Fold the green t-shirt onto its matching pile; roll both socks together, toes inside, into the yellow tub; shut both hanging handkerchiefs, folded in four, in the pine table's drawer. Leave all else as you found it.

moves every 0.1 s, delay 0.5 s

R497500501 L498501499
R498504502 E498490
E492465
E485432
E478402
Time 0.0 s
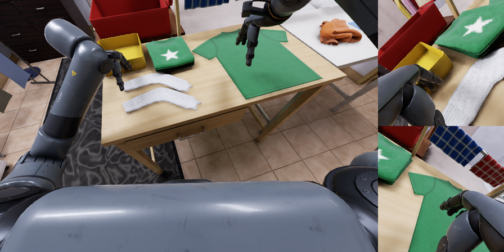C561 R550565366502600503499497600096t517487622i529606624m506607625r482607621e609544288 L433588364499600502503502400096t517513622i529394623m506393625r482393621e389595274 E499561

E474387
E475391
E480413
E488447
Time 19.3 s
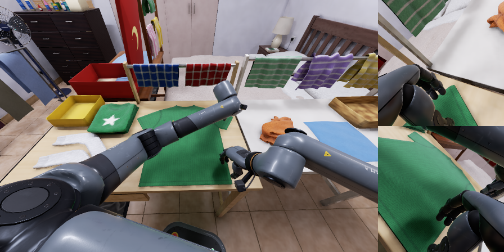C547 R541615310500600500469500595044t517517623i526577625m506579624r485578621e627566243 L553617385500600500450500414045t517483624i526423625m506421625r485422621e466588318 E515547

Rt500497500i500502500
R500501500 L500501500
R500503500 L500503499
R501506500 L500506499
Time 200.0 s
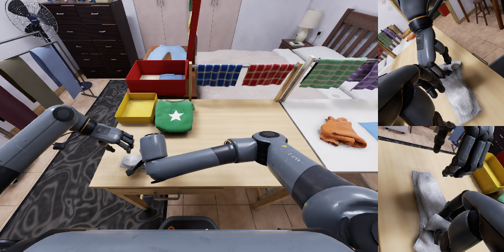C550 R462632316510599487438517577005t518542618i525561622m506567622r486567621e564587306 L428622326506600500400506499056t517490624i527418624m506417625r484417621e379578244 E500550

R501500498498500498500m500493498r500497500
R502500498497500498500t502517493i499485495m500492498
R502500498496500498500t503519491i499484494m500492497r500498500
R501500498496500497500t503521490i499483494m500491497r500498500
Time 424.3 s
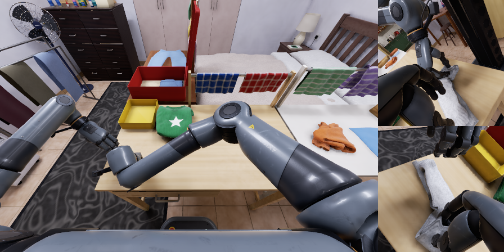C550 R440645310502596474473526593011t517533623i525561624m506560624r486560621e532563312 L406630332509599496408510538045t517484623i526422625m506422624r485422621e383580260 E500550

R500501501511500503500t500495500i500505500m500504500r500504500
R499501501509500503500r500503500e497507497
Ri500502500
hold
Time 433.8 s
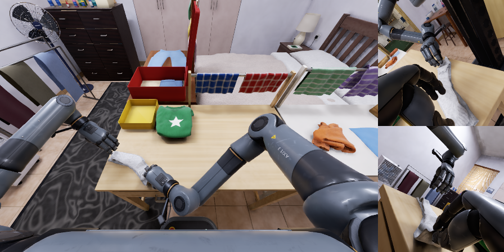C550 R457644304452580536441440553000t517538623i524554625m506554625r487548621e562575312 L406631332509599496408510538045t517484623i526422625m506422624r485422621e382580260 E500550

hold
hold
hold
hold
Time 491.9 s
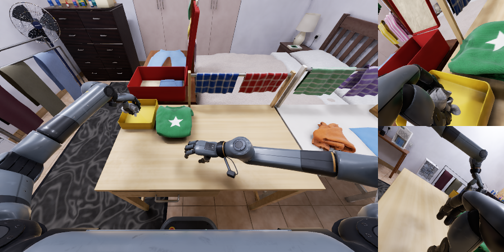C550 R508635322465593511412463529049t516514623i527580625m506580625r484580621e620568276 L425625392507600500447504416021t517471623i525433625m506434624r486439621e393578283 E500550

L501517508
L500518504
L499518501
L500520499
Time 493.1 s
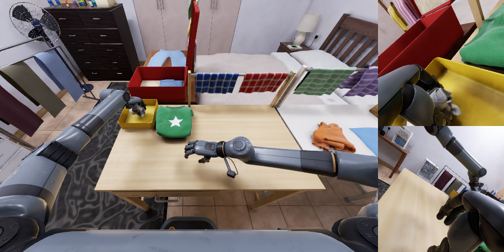C550 R508635322465593511412463529049t516514623i527580625m506580625r484580621e620568276 L426642405507600502459505409021t517471623i525433625m506434624r486439621e407583294 E500550

L501506504
L502507505
L502508506
L503507506
L502506504
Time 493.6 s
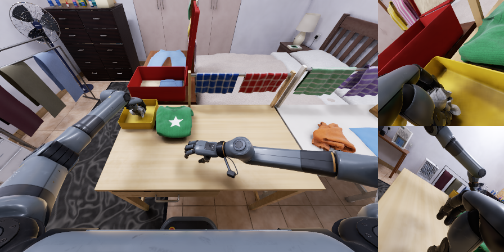C550 R508635322465593511412463529049t516514623i527580625m506580625r484580621e620568276 L426643405507600502459505409021t517471623i525433625m506434624r486439621e407584294 E500550

L500504501t500502500i500499500m500498500r500498500
L499501499t500503500r500495500
L498499498t500510500i501493500m500492500r499491500
L498499497t500504500i500498500m500497500
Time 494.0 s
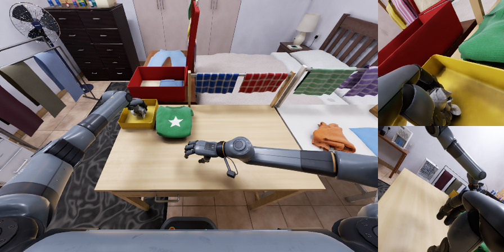C550 R508635322465593511412463529049t516514623i527580625m506580625r484580621e620568276 L427646407507600502459505409021t517471623i525433625m506434624r486439621e411584297 E500550

L498500497t500507500i501494500m500494500r499491500
L499500497t500502500i500498500m500498500r500495500
L499500497t500508500i501492500m500493500r499492500
L499500497t500502500i500498500m500498500r500498500
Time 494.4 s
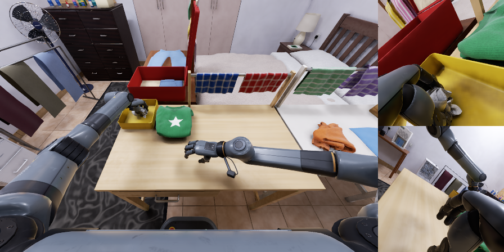C550 R508635322465593511412463529049t516514623i527580625m506580625r484580621e620568276 L427648408507600502459505409024t517473623i525432625m506432624r486436621e412584298 E500550

L499499498t500507500i501494500m500493500r499494500
L499499498t500502500i500498500m500498500r500498500
L499500497t500507500i501493500m500493500r499493500
L498500497t500502500i500498500m500498500r500498500
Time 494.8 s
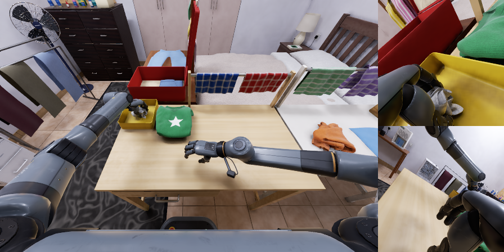C550 R508635322465593511412463529049t516514623i527580625m506580625r484580621e620568276 L427647407507600502459505409038t517480623i526426625m506426625r485426621e411584297 E500550

L498500497t500507500i501494500m500494500r499494500
Lt500502500i500498500m500499500r500498500
L499500498t500507500i501494500m500494500r499494500
L499500498t500502500i500498500m500498500r500498500
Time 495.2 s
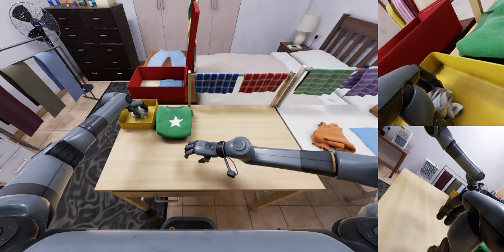C550 R508635322465593511412463529049t516514623i527580625m506580625r484580621e620568276 L426647406507600502459505409049t517486623i527421625m506420625r484420621e410585296 E500550

L500499498t500506500i501494500m500493500r499494500
Lt500501500i500499500m500498500r500498500
Lt500506500i501494500m500494500r499494500
L499498500t500502500i500498500m500499500r500498500
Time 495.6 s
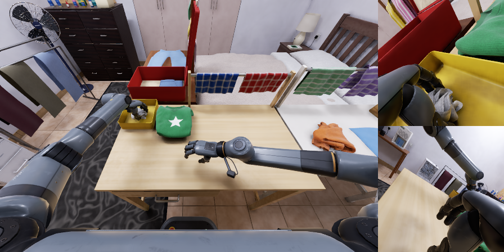C550 R508635322465593511412463529049t516514623i527580625m506580625r484580621e620568276 L426647405507600502459505409060t517492623i527415625m506415625r484415621e409585295 E500550

L499494500t500505500i500495500m500495500r500495499
L500488500t500502500i500498500m500498500r500498499
L500483499t500504500i500497500m500497500r500497500
L500480500m500498500e492491499
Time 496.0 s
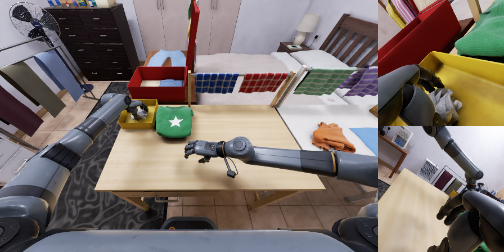C550 R508635322465593511412463529049t516514623i527580625m506580625r484580621e620568276 L426647404507600503459505409070t517496623i527410625m506410625r484410621e408585294 E500550

L500479500i500498500
L500477500m500498500r500499500
L500477500m500499500
L500479500t500501500m500499500
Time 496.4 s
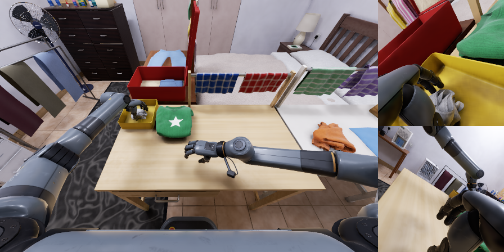C550 R508635322465593511412463529049t516514623i527580625m506580625r484580621e620568276 L425644404507600502459505409079t517501623i528406625m506405625r483405621e407585293 E500550

L500482500
L500486500
L500493500
L500498500
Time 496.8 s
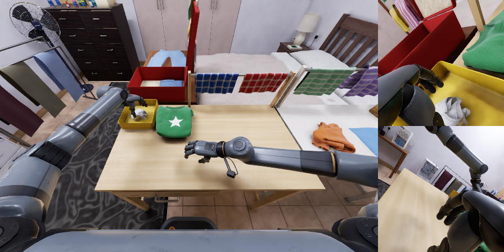C550 R508635322465593511412463529049t516514623i527580625m506580625r484580621e620568276 L425635404507600503459505409083t517503623i528403625m506403625r483403621e403581293 E500550

hold
hold
R501496506499507499500i500499500m500499500 L501488497t500497501i500501500r500502500
R503491513499513498500t501501500i500500501m500499500r500499500 L501475494t501489502i500505501m500502500r500504500
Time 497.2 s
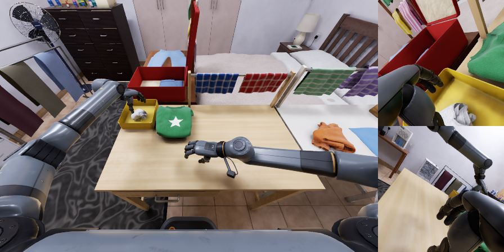C550 R508635322465593511412463529049t516514623i527580625m506580625r484580621e620568276 L425627404507600503459505409085t516504623i528403625m506403625r483403621e401579293 E500550

R506483522499515497500i500499500 L501466492t500495500i500504500m500505500
R509478529498515497500e488443529 L504464489t500493501i500503501m500502500r500504500
R512474535498515496500t500504500i500497500m500499500r500499500 L507467488500498499500t500504499i500499499m500501500r500502500
R513471538498516496500t500501500i500499500m500498500r500499500e484446516 L510474487501496498500t500499499i500502499m500505500r500504500
R513471535499516496500t500505500i500497500e484452509 L514476484501495497500t500500499m500505500
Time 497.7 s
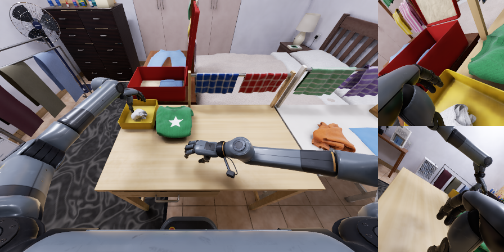C550 R508634323466593511413464533049t516514623i527580625m506580625r484580621e620566277 L426625403507600502459505409084t516504623i528403625m506403625r483403621e401578292 E500550

R512472529499515496500t500499500i500499500e483454506 L519475482501495497500t500497500i500505500m500505500r500503500
R512472524498514499500i500501500e489462499 L523475480501495497500t500495500i500504500m500501499r500502500
R512472521497513501500i500501500 L526477479500495497500t500486500i499509501m500504500r500503500
R513471520497513502500 L529478478500495497500t500498500i500502500m500503500
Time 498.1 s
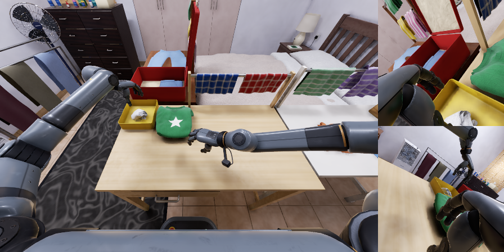C550 R512626335473595516421468553046t517516623i526578625m506579625r485579621e615544288 L427611399507600503460506408074t517496625i528407625m506406625r483408621e396575289 E500550

R513469519497513502500 L530478478501495497500t500493500i500506500m500505500r500503500
R514468518497514502500e497476487 L532479478501495497500t500503500i500500499m500502500
R514468517497514502500e498479486 L532480478501495497500t500501500i500501500m500502500r500502500
R514469516496513502500e497479486 L532482478501495497500t500502500m500502500r500502500
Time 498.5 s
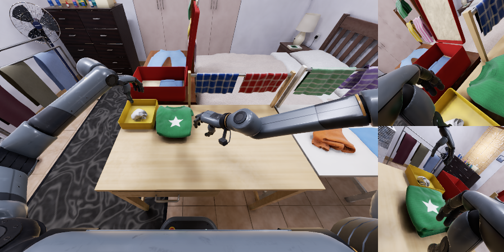C550 R518613349480596519434473570043t517517623i526577625m506577625r485578621e610524290 L435599392511599506468509406067t517495624i527412625m506411625r484412621e391573284 E500550

R514469516497513502500e496480487 L531483479501495497500t500499500i500502500m500503500r500503500
R513471514497513502500e496482488 L528485481501495497500t500497500m500501500r500503500
R511474512497513502500e496485490 L525487484500495498500t501488499i499507500m500503500r500504500
R510478510497513502500e496489492 L522490486500495498500t500498500i500502500
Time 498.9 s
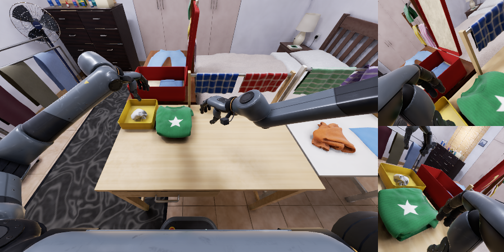C550 R524600357480596518451474584045t517516623i526577625m506577625r485578621e608513285 L449589382514599509476512404054t517487624i527418625m506416624r484415621e389573282 E500550

R508482508496513502500e497492495 L518492488501495497500t500492499i500506500m500504500r500503500
R506487506496513502500e499496498 L512494492501495497500t499502500i500501500r500502500
R503491504497513502500 L508496495501496497500
R501496501499508501500 Li500498500
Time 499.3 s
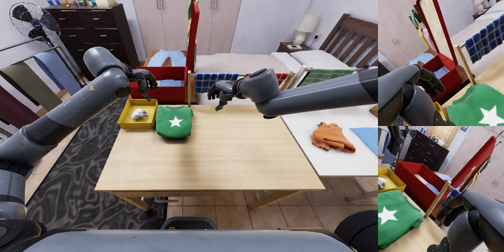C550 R530586364479596516470478593045t517516623i526577625m506577625r485578621e606505279 L462582373518598512485515402053t517488624i527419625m506418624r484418621e391574283 E500550

L500500499500499500500i500499500
R500500500 Lt500501500
hold
R507500500 L507500500
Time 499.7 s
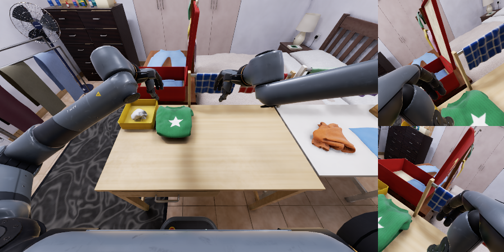C550 R533578367478596515489482598045t517516623i526577625m506577625r485578621e605501277 L470578368521597515494516402041t517481623i526424625m506422625r485421621e393575286 E500550

B500507496
B499507490
B498507481
B498507474
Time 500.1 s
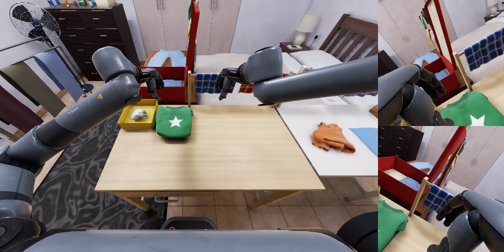C550 R534577368478596516497483599045t517516623i526577625m506577625r485578621e605501277 L471578367522596516496517402045t516484624i526423625m506422624r485422621e394576286 E500550

L501499499 B497507468
R501500500 B496507461
B496507455
L501500500 B496508451
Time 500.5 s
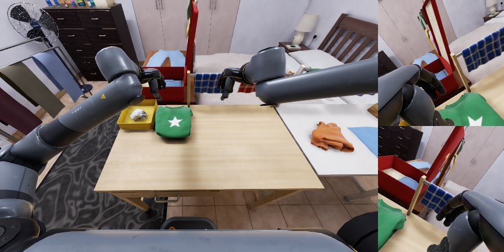C550 R536577368478596515496483599045t517516623i526577625m506577625r485578621e606501275 L473578367521596516496517401045t516484624i526423625m506422624r485422621e395576287 E500550

B495508445
R501500499 B494508439
L501499499 B493508434
R501499499500501500500 B493508430
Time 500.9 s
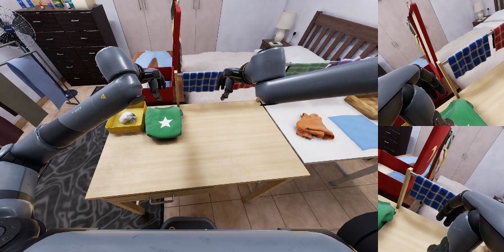C550 R536577368479596515496483599045t517516623i526577625m506577625r485578621e606501275 L473578367522596516496517401045t516484624i526423625m506422625r485422621e395576287 E500550

B492509428
B491508427
B491508426
B491508426
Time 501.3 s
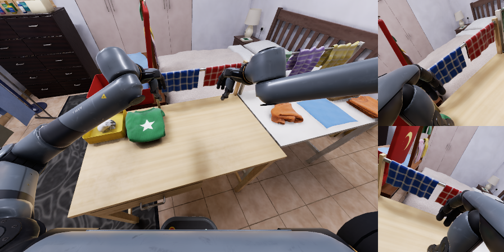C550 R536577368478596515496483599045t517516623i526577625m506577625r485578621e606501275 L473578367521596515496517401045t516484624i526423625m506422624r485422621e395576287 E500550

B490508422
B490508420
R501500499 B490508421
B490508423
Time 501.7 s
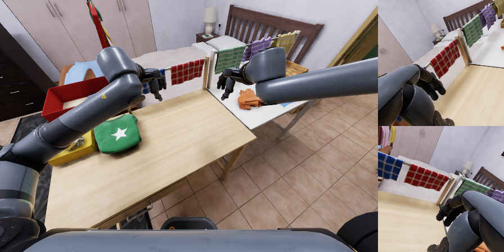C550 R536577368479596516497484599045t517516623i526577625m506577625r485578621e606501275 L473578367521596515496517401045t516484624i526423625m506422624r485422621e395576287 E500550

B491508426
B492508429
B493507431
B495508425
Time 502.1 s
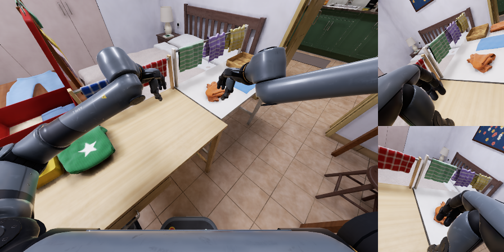C550 R536577368479596516497484599045t517516623i526577625m506577625r485578621e606501275 L473578367521596515496517401045t516484624i526423625m506422625r485422621e395576287 E500550

B496508425
B496508436
R504493483 B496508448
R502498492500500500500 B496507453
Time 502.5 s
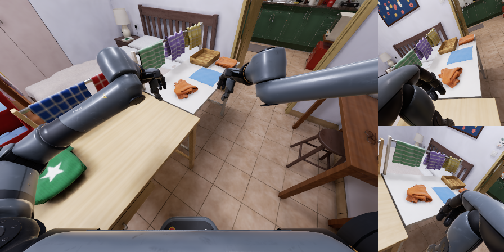C550 R536577367478596515497484599045t517516623i526577625m506577625r485578621e605502274 L473578367521597515496516401045t516484624i526423625m506422624r485422621e394576286 E500550

L496503502 B498507458
B499507463
B500508466
B501508472
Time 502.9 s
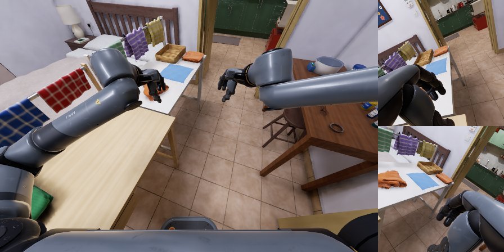C552 R536578360478596515497484599045t517516623i526577625m506577625r485578621e610503262 L474579360521597515496516401045t516484624i526423625m506422624r485422621e393576276 E500550

L501498495 B501508478
B501508483
R504501497 L501499497
B506508497
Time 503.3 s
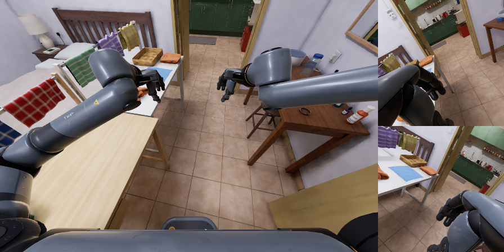C551 R534577361478596515497484599045t517516623i526577625m506577625r485578621e607502265 L472578361521597516496517402045t516484624i526423625m506422624r485422621e391576278 E500550

L495502500500500499500 B514508499
B525507494
R499503502 B534506484
B543505477
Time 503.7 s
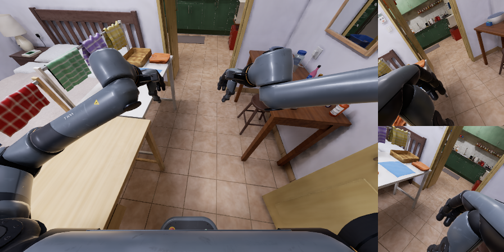C551 R535577360478596515497484599045t517516623i526577625m506577625r485578621e609503263 L473578360521596516496517402045t516484624i526423625m506422624r485422621e392576278 E500550

B550504477
R504501498 B555503478
B559503480
B562502483
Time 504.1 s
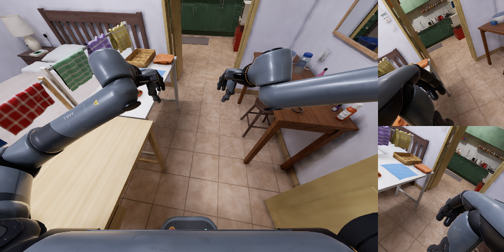C551 R535577361478596516497483599045t517516623i526577625m506577625r485578621e609503265 L473577360522596516496517402045t516484624i526423625m506422624r485422621e393576279 E500550

R498512520 B562501484
R500506510 B561501485
B557500487
B550500488
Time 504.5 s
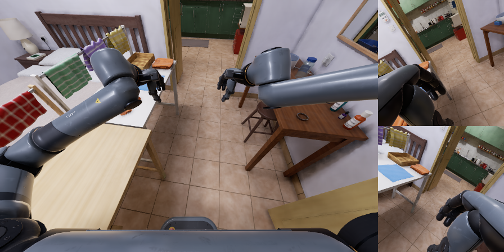C550 R536576365478596516497483598045t517516623i526577625m506577625r485578621e607502274 L473576364522596517496518402045t516484624i526423625m506422624r485422621e393576287 E500550

B542500490
B535500491
B526499491
B515499491
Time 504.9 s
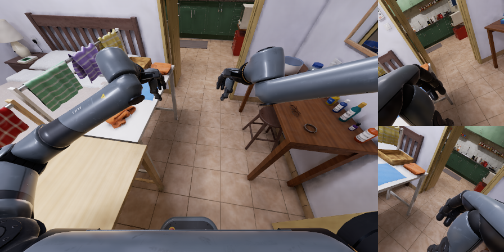C551 R536579367478597514497485599045t517516623i526577625m506577625r485578621e606501273 L473579367522597514496516401045t516484624i526423625m506422624r485422621e395576284 E500550

hold
B501499503
B501499513
B501499523
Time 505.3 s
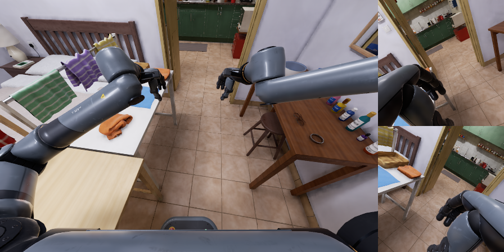C550 R536577368478596515497484599045t517516623i526577625m506577625r485578621e606501276 L473578368522596516496517402045t516484624i526423625m506422624r485422621e395576288 E500550

R497503504 L497503504 B502500530
R498501502 B503500536
B504500540
B504500545
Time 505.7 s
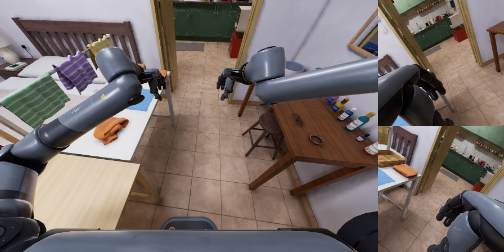C550 R536577368478596515497484599045t517516623i526577625m506577625r485578621e605501276 L473577368522596516496517402045t516484624i526423625m506422624r485422621e394576288 E500550

R500500499500499500500 L499500499 B505500551
R499501501 B505500557
B506500562
L499500500 B506500566
